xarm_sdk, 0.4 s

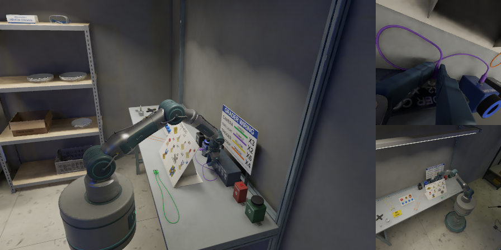R 597 411 55, -9 33 -94, -27 90 35, 10. Base. Camera 390 -910 957, 4 90 -43, 100 -3 3
arm.set_servo_cartesian([597.3, 410.7, 55.5, 159.8, 0.5, -163.3])
arm.set_gripper_position(97)
base.move(0.0, 0.0, 0.0)

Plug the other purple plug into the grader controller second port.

arm.set_servo_cartesian([608.0, 413.1, 55.2, 159.8, 0.6, -163.4])
arm.set_gripper_position(4)
base.move(0.1, 0.0, 0.0)
